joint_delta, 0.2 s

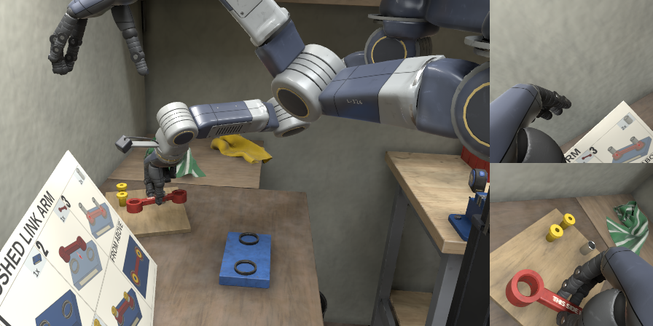R joints 35 55 -77 76 16 -96 96, 570 -265 951, 0 1 -100, 48 -88 0, 8, tips 14 34 124, 25 57 126, 6 59 125, -9 40 58, -21 40 53. L joints -49 87 36 65 -57 -98 0, 586 -23 1293, 0 0 -100, -100 0 0, 96, tips 15 12 123, 21 -106 124, 4 -106 125, -13 -107 122, -28 -104 102. Torso joints 692. Base. Camera 355 652 1415, 1 -93 -37, -100 -3 4

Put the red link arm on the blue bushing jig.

R560475453610487503456492t504524490i496486494m499490495r499501499l500500500 L500500500501500500499500 B500500500
